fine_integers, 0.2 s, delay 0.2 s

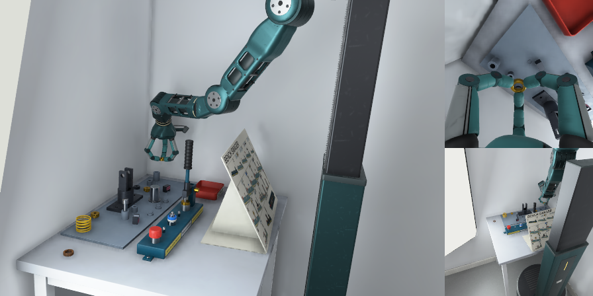R 523 -233 110, 0 0 -100, -24 97 0, 21, tips 0 -19 136, 15 9 136, -17 10 136. Base. Camera -43 1153 563, 23 -94 -25, -96 -25 8
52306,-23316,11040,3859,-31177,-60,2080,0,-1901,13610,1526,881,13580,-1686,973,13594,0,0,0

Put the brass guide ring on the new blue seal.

52307,-23328,11117,3859,-31177,-59,581,0,-1435,13375,921,578,13182,-1005,585,13220,-612,2,-86
